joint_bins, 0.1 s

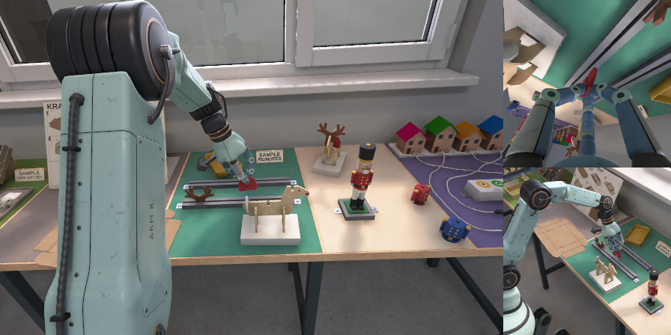R joints 10 16 94 -22 55 3, 502 -168 97, 1 -35 -94, 100 1 1, 0, tips 0 -10 146, 6 5 145, -4 5 146. Torso joints 61. Base. Camera -144 -137 537, 84 -6 -53, -11 -99 -5

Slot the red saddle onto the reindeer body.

133 116 139 132 119 98 53 128 128 128 128 128 128 127 127 129 128 128 128 128
